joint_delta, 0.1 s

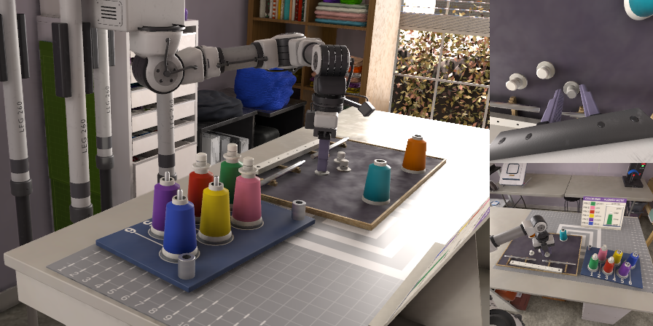R joints -65 96 83 114 82 94 105, 682 59 35, 0 0 -100, 43 -90 0, 32. Torso joints 640. Base. Camera 1244 -1022 436, -55 77 -32, 81 59 4

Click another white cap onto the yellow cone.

R500497506501505496500500
